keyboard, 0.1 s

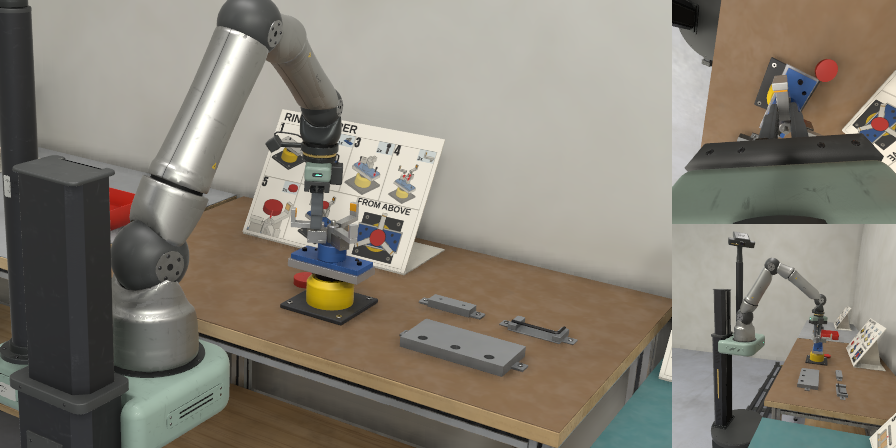R -9 668 1963, -1 100 0, 4 0 100, 15. Base. Camera 1691, 1 32 95, 100 -4 0

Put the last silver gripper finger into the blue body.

> f2 x15
